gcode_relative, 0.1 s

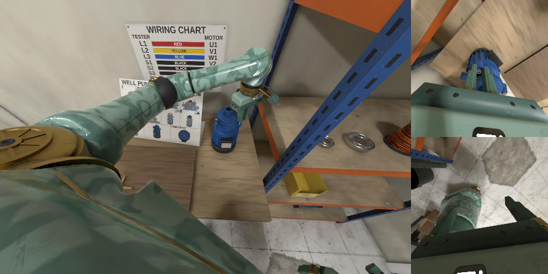R 258 -288 -13, 0 -1 -100, -12 -99 1, 110. L 545 171 214, 0 0 -100, -93 36 0, 14. Base. Head 36 50. Camera 120 45 593, 52 38 -77, 59 -81 0

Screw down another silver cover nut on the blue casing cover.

T2 G91 G1 X1.1 Y-0.1 Z0.0 A-0.1 B0.0 C12.3 S24.1
